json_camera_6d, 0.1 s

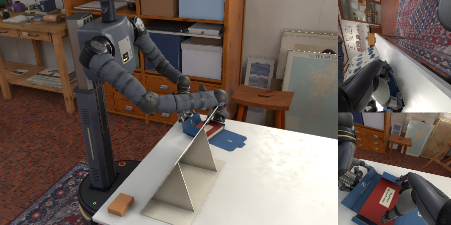R 201 49 1717, -35 76 54, 61 -25 75, 72, tips 16 -12 123, 16 105 124, 6 43 74, -10 40 66, -22 39 60. L 114 49 1819, 57 82 0, 63 -44 65, 39, tips 15 -9 115, 15 -84 116, 6 -43 74, -10 -40 66, -21 -39 60. Base. Camera 1666, -4 -88 -47
{"right": {"position": [0.201, 0.049, 1.717], "rotation": [-0.714, -0.593, 0.374, 0.606, -0.254, 0.754], "gripper": 0.072, "thumb": [0.016, -0.012, 0.123], "index": [0.016, 0.105, 0.124], "middle": [0.006, 0.043, 0.074], "ring": [-0.010, 0.040, 0.066], "little": [-0.022, 0.039, 0.060]}, "left": {"position": [0.114, 0.049, 1.819], "rotation": [-0.529, 0.371, 0.764, 0.625, -0.438, 0.646], "gripper": 0.039, "thumb": [0.015, -0.009, 0.115], "index": [0.015, -0.084, 0.116], "middle": [0.006, -0.043, 0.074], "ring": [-0.010, -0.040, 0.066], "little": [-0.021, -0.039, 0.060]}, "base": [0.000, 0.000, 0.000]}

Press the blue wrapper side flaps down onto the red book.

{"right": {"position": [0.198, 0.059, 1.716], "rotation": [-0.713, -0.590, 0.378, 0.601, -0.238, 0.763], "gripper": 0.071, "thumb": [0.015, -0.012, 0.123], "index": [0.015, 0.105, 0.124], "middle": [0.006, 0.043, 0.074], "ring": [-0.010, 0.040, 0.066], "little": [-0.021, 0.040, 0.059]}, "left": {"position": [0.116, 0.053, 1.820], "rotation": [-0.548, 0.382, 0.744, 0.628, -0.400, 0.667], "gripper": 0.039, "thumb": [0.015, -0.010, 0.115], "index": [0.015, -0.084, 0.116], "middle": [0.006, -0.044, 0.074], "ring": [-0.010, -0.040, 0.066], "little": [-0.021, -0.039, 0.060]}, "base": [0.000, 0.000, 0.000]}
